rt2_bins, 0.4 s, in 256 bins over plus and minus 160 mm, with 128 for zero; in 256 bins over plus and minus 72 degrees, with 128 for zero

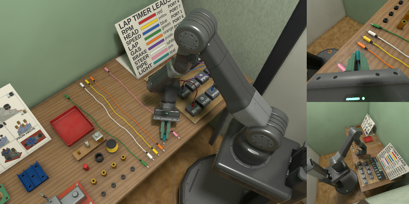R 408 82 28, -25 68 -69, 93 37 2, 11. Base. Camera 235 557 1042, 24 -50 -83, -89 -45 1

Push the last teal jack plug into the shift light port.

0 125 122 203 127 93 134 255 128 128 128
